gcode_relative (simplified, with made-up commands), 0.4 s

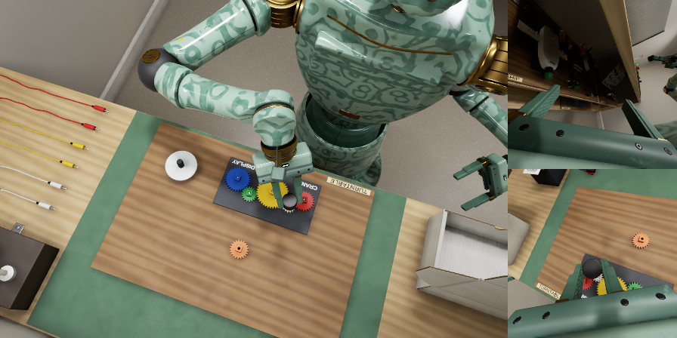R 507 -70 936, 42 38 -82, 57 -82 -9, 31. L 234 366 709, 71 -66 -24, -30 -60 74, 110. Base. Camera 764 -58 1739, -34 -12 -93, -37 93 1

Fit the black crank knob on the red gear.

T1 G91 G1 X-35.1 Y23.0 Z-23.8 A-3.4 B-2.2 C4.4 S0.1
